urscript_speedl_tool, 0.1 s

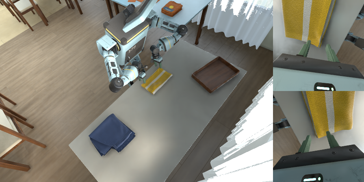R -92 1343 953, 16 98 -15, 71 -22 -67, 52. L 75 1345 1129, 16 98 -15, -71 22 67, 52. Base. Camera 1404, -9 84 53, 99 11 0

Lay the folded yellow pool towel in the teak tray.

speedl(in_tool([0.008, -0.002, 0.048, 0.06, 0.02, 0.01]), a=5) # right
rq_move(134) # right
speedl(in_tool([0.007, 0.005, 0.047, -0.06, -0.02, 0.00]), a=5) # left
rq_move(135) # left
set_base([0.000, 0.000, 0.00])
